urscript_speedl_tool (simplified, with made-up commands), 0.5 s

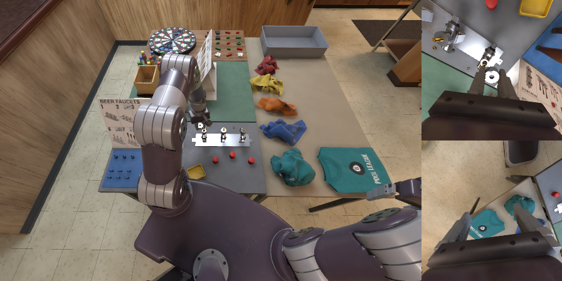R 553 557 96, 0 100 0, -91 0 42, 94. L -57 753 520, 0 100 1, -93 0 -37, 29. Base. Head 25 60. Camera 917, 0 87 50, 100 0 0

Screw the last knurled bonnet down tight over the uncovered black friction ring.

right: speedl(in_tool([-0.001, -0.001, 0.001, 0.00, 0.00, 0.00]), a=5)
right: rq_move(0)
left: speedl(in_tool([0.003, -0.034, 0.038, 0.00, 0.00, 0.00]), a=5)
left: rq_move(190)
set_base([0.000, 0.000, 0.000])
set_head([0.00, 0.00])
